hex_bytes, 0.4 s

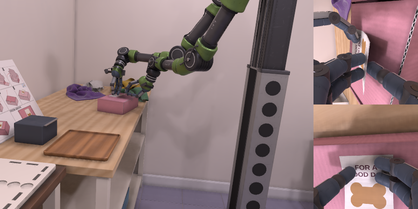R -216 325 1652, -6 98 -17, 28 18 94, 24, tips 0 -22 146, 12 20 145, -12 19 145. L -135 314 1626, -81 53 24, 51 85 -14, 0, tips 0 9 144, 12 -8 146, -12 -8 146. Base. Camera 414, 2 22 97, 100 -8 0

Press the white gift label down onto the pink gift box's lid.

800800800800800800C5180080080080082081880080C7FF7FC8946F1800800800D1C80087A8118007A980C80078C7FE800800800
